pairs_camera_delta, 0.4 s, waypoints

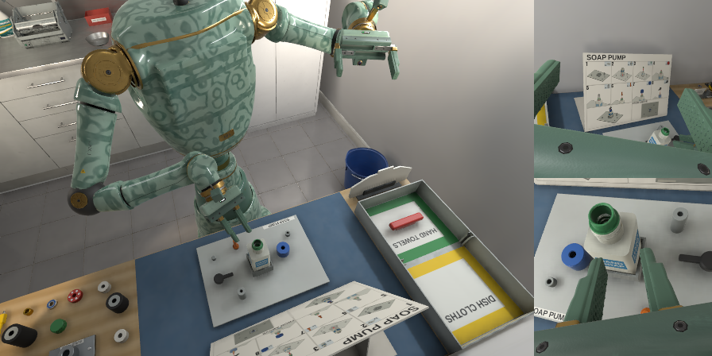R -70 150 764, 51 85 15, -75 52 -40, 32. L 223 -237 624, -9 85 -51, -100 -7 5, 110. Base. Camera 1670, -3 -64 -77

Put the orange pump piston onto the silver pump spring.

R: position x=-37 y=+16 z=+65 rotation rx=+1.4 ry=-5.8 rz=-5.0 | L: position x=+0 y=+0 z=+0
